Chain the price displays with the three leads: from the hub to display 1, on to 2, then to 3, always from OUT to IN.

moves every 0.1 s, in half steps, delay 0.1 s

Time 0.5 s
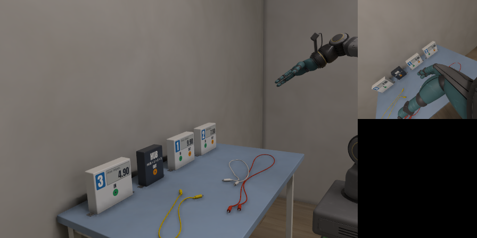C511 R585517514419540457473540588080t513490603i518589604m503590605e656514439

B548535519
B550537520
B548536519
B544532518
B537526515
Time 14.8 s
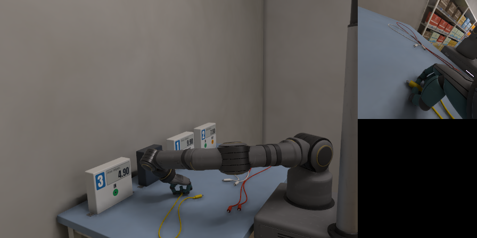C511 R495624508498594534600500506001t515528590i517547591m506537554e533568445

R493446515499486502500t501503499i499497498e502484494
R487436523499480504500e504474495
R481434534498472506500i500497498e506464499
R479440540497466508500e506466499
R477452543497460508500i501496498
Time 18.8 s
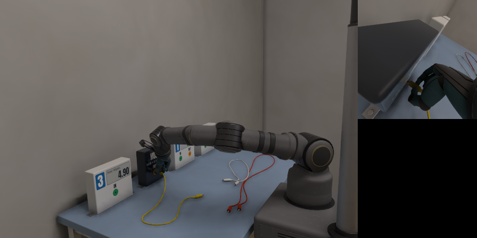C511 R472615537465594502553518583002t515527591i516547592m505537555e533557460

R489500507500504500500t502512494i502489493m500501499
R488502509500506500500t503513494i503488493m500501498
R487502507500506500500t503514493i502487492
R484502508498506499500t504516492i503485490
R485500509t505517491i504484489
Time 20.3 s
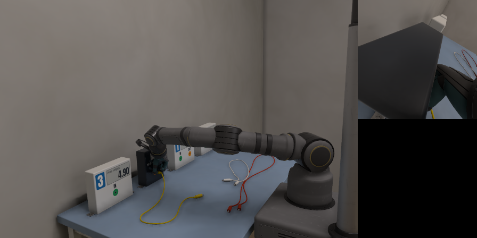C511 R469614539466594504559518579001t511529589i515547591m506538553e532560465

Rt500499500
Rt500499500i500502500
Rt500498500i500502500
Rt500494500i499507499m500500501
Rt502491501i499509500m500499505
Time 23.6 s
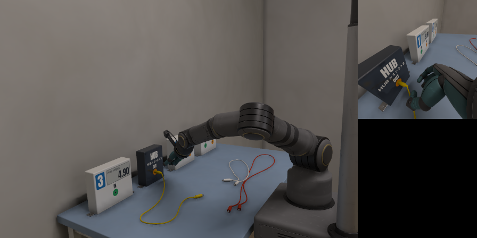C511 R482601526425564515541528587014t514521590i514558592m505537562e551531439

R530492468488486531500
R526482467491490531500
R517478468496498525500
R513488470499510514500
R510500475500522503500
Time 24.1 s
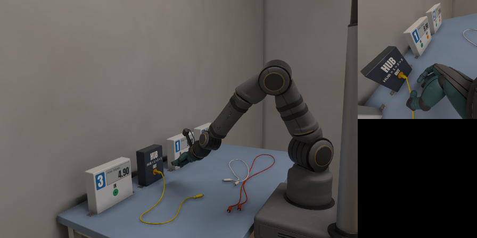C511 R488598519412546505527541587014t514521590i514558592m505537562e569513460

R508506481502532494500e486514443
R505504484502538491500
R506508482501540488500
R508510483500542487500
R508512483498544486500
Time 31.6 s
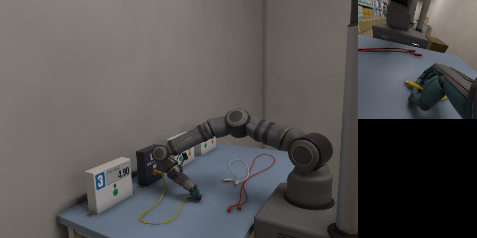C511 R509625498540590519543500410002t515527590i516547591m506537554e550556507

R500484503500498500500
R501474506502496501500
R500466513503490502500
R500458523506482505500
R500456533508474506500
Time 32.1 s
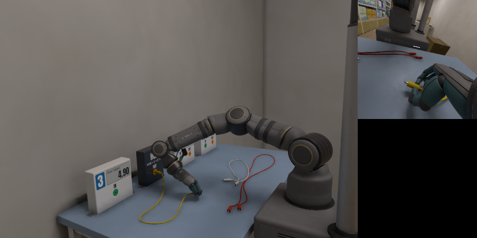C511 R509619501537590523548502412002t514527590i516547591m506538553e550553507

R500458543509466507500
R500462548511460509500
R501464551511458509500
R502468552510458510500
R502472552508458509500
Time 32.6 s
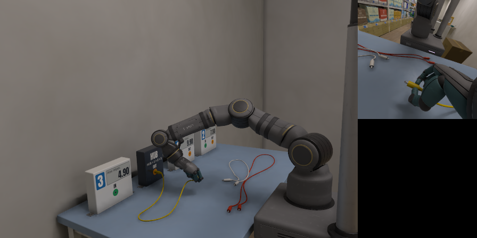C511 R508610513519590540574514434002t514527590i516547591m506538553e553545505

R502478552507458511500
R501482554507458511500t501504499
R500486556505458509500
R500488556505456509500
R501492554504456508500t501506498i500495498
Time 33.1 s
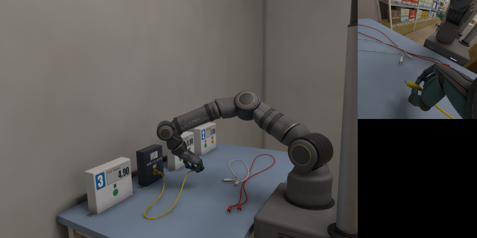C511 R508606525499588547589522460002t515527590i516547591m506538553e558539506

R502494555502456507500
R501498557501458506500
R500500558501458506500
R500500558501456506500t501504498
R501498557500456503500
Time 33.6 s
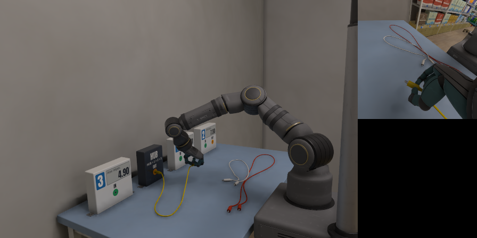C511 R507606539477587543596527497002t515527590i515547592m506538553e565535508

R501498557499456502500t501504499
R500500558500458500500t500504499
R498502557500456500500i501496498m500500501
R498506557500456497500
R498508557500456497500
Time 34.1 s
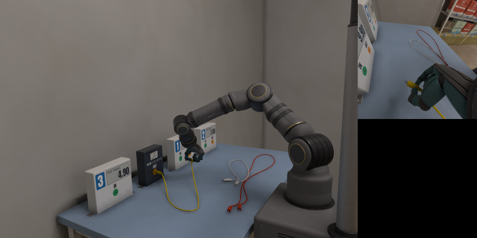C511 R506607552464588532592526530002t515527591i516547592m506538554e571534511

R499512560501458496500e522512520
R499512560502458497500m500500501
R497514559504456495500
R498518557504456495500
R498520557505456494500
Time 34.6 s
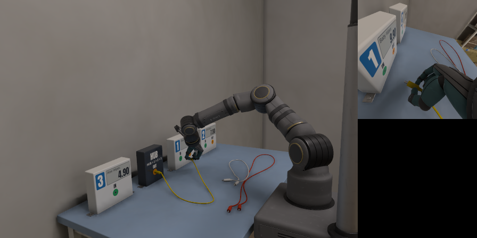C511 R506610564459589521578523558002t515527591i516547592m506538554e576536515

R500520556505460494500
R499518550505464494500
R498516542504470495500
R498510529502478497500
R498506516501488498500
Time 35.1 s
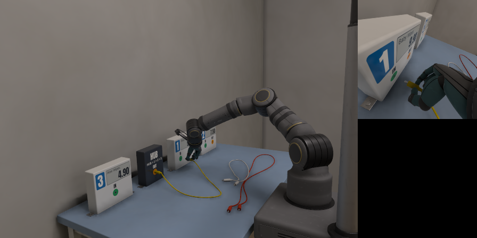C511 R505614574459590512561517578002t515527591i516547592m506538554e578540518

hold
R500500503502498501500
hold
hold
hold
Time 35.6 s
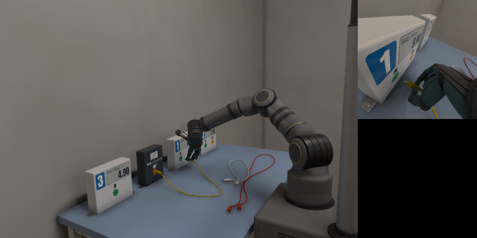C511 R505614575459590512559517579002t515527591i516547592m506538554e578540518

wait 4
R498500499
hold
hold
hold
R497500500
R493500502
R488500506497502500500
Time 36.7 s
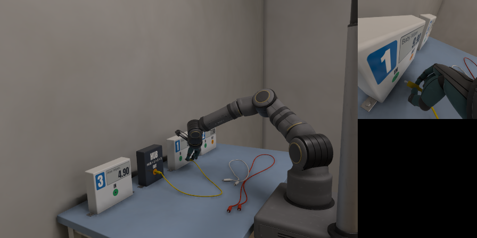C511 R505614575458590512559517579002t515527591i516547592m506538554e578541518

R484502510
R481502511
R484500510
R485500509
R488498509
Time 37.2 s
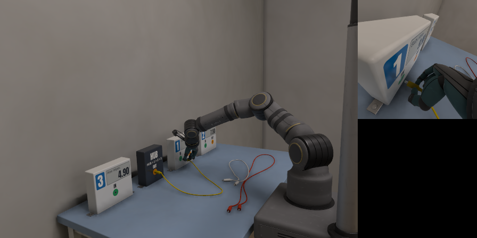C511 R501615577459590511559518578002t515527591i516547592m506538554e574544519

R491500508
R492500507500502500500t501505498m500499501
R491500505t502507496i501493496
R488500506500502500500t503511495i502490494m500500499
R486500505500504500500t503512494i502488493
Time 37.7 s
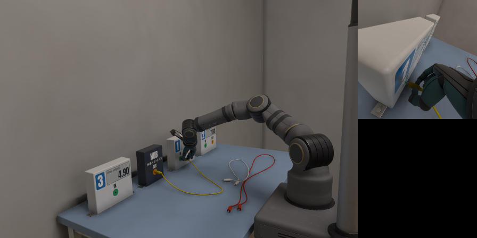C511 R499615578459590511560518578001t514528590i515547592m506537555e572546519

R486500505t503514493i503487492
R483500505500506500500t503515492i503486491m500500499
R482502506500506500500t503517491i503484489
R482502506500506500500t504517491
R483502505500504500500
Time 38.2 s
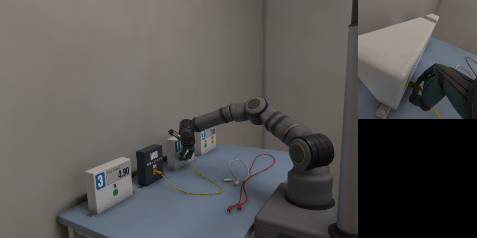C511 R497615579460591513564518575001t513528589i516547591m506537553e569548519

R483502505
R483502505500502500500
hold
hold
R485502503
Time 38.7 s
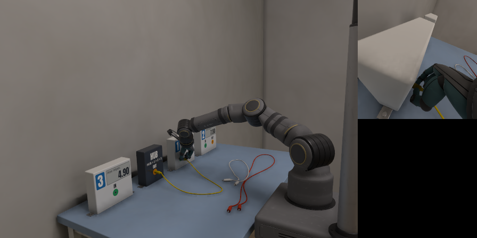C511 R497615579460591514566518573001t512529589i516547591m506537553e568549518

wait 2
R492500501
R498500499t504513494i503487492
Rt501504498i501495498
R498500499498500499500t500499500i500501500
hold
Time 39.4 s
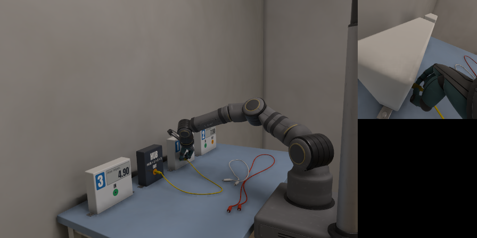C511 R497615579460590514565518574001t511529589i516547592m506537553e568548518

Rt500498500i500502500
Rt500497500i500502500
Rt500494500i499507500m500500501
Rt501493501i499510499m500499505
Rt502496501i499508499m500500505
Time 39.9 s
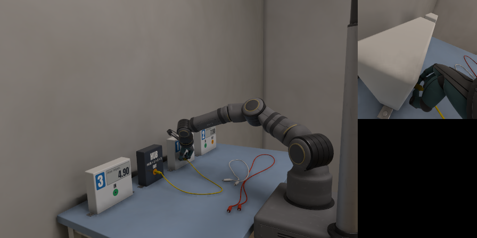C511 R497615579460591513565518573009t511524589i515553592m506537554e568549518

Ri499503500m500500505
Rt502500500m500500505
R502494501
R502490501t501500500
R506480499503498502500
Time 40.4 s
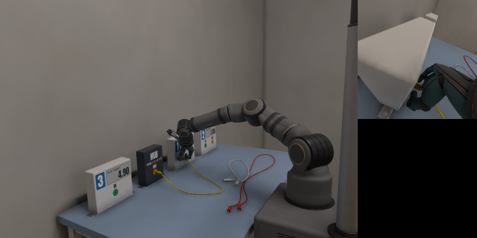C511 R497614579460591513565518573014t514521590i514558592m506536562e568548518

R511474496506496505500
R520470488513494510500
R526470483519492515500
R532470479524490518500
R533474477524490518500e553442481
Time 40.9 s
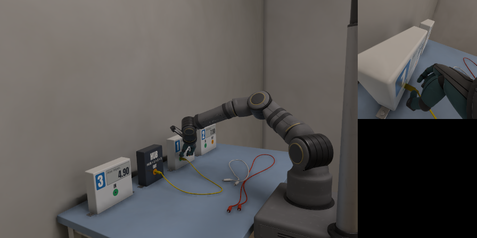C511 R500608577453586520561515578014t514521590i514558592m506537562e577537516

R526480483519492515500
R517488488513494510500
R508494493506496505500
hold
hold
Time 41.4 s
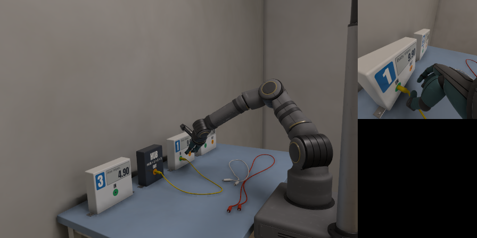C511 R505604574444578527555511583014t514521590i514558592m506537562e583531513

hold
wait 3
R498502503497500498500
R494506508494500495500
R486510515489500491500
R482516519484502488500
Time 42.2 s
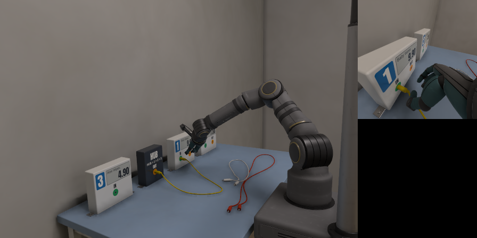C511 R504605575447581524556512582014t514521590i514558592m506537562e582533515

R478522521481502488500
R478526518481500488500
R482528514486500492500
R485526509492500494500
R491524505
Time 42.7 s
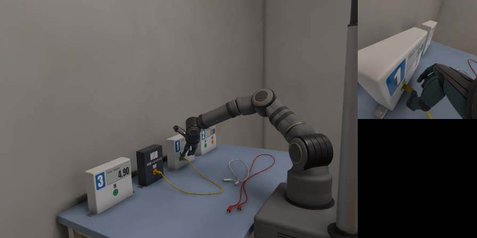C511 R500611578453587515558517580014t514521590i514558592m506537562e575542518

R493518502
R497514500
R497508500
hold
hold
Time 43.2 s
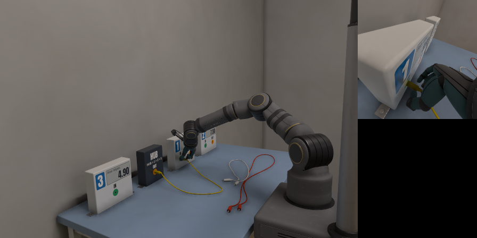C511 R498615579454588514558517580014t514521590i514558592m506537562e574544519

hold
Rt501505500i501495500
hold
Ri501495500
Ri500496500
hold
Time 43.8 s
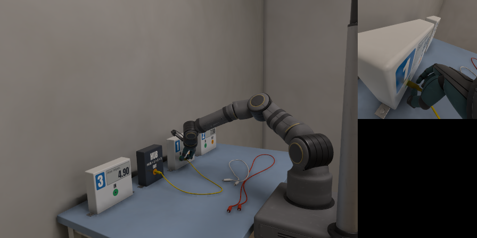C511 R498615579454588514558517580006t515525590i515552592m506537562e574544519

Rt499498500i500499500
Rt500502499i501496498m500500499
Rt501508496i502490495m500500497
Rt501513494i502488493
Rt501509496i501492496m500500497
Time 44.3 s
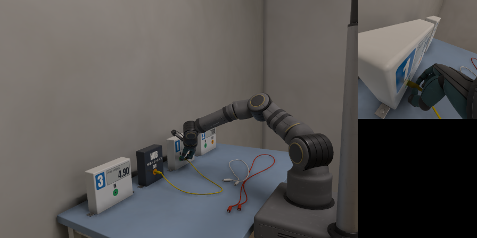C511 R498615579454588514558517580002t515527589i516547590m506537559e574544519

Rm500500497
Rt501507498i501494498
Rt501505498i501495498m500500497
Rt500503499i500497499
Rt500502499i500498499m500500498
Rt500501500i500499500m500501498
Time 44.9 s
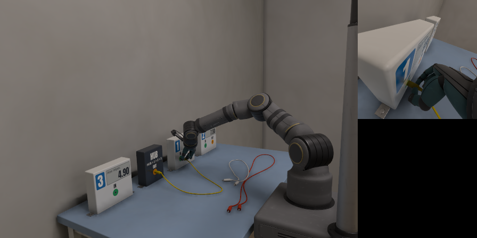C511 R498615579454588514558517580003t515527590i516547591m506537554e574544519

Rm500501500
R500498500t500501500i500501500m500500501
Rt500500499m500499503
Rt500499500m500499503
Rt500501500i500499500m500500503
Rt501505499i501495498
Rt501510496i502491496m500500499
Rt501512494i502489494m500500498
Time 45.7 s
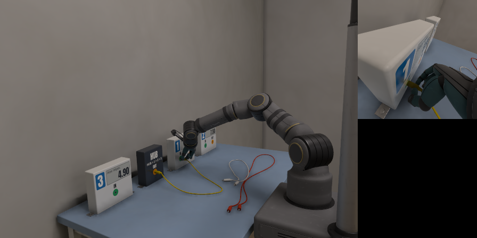C511 R498615579454588514558517580002t515527590i516547591m506537558e574544519

Rm500500497
Rt501512494i501488493
Rm500500498
Rm500500498
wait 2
Rt502514493i502486491m500501499
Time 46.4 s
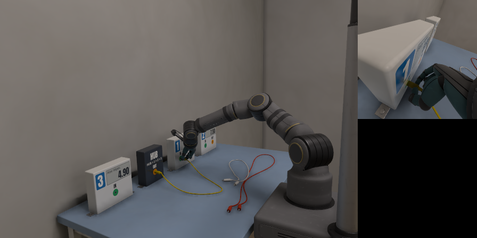C511 R498614579454588514558517580001t514528590i516547592m506537553e574544519

R499500502t503517491i503484489
R496500502500502500500t503517490
R493500502500504500500t503516491
R492500504500504500500t503517491
R489502504500504500500t503518490i504483488
R486502505500506500500
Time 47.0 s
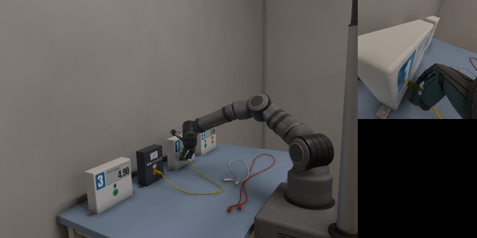C511 R498614579455588515560517578001t513529590i515547592m506538553e573545519

R483502505498506499500
R482502506498506499500
R479502507
R482504506500502500500
R482504506
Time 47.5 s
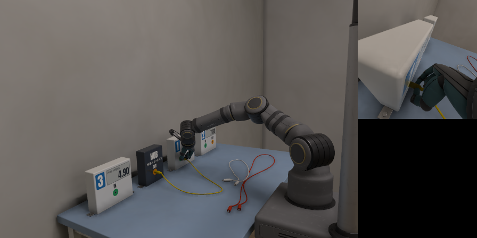C511 R497614579456588517563517576001t511529589i515548592m506538553e570547518

R483504505
hold
hold
R490502503
R497500500t505513494i503486492
R499500502t502504498i501495497
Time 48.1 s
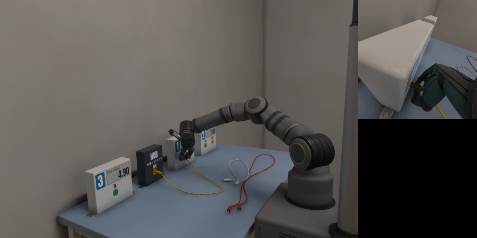C511 R497614580456588517563517576001t511529589i515547592m506538553e570547518

Rt500499500i500501500
hold
Rt500498500i500502500
Rt500497500i500502500
Rt500494501i499507500m500500501
